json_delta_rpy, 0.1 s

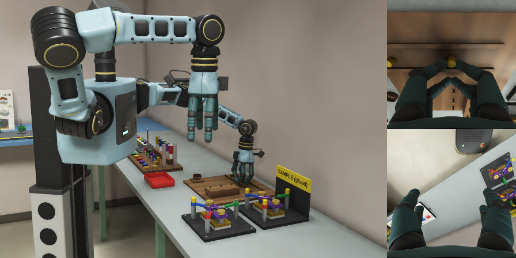R 389 -270 381, 0 0 -100, 0 100 0, 112, tips 19 -66 131, 19 66 131, -19 66 131, -19 -66 131. L 454 423 31, -9 -6 -99, 53 -85 0, 9, tips 18 13 130, 19 -12 130, -19 -6 128, -19 6 128. Base. Camera 509 -1156 566, -16 97 -20, 99 16 1

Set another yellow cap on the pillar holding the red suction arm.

{"left": {"position": {"x": -1.3, "y": -5.1, "z": 10.3}, "grip": 0.00}}
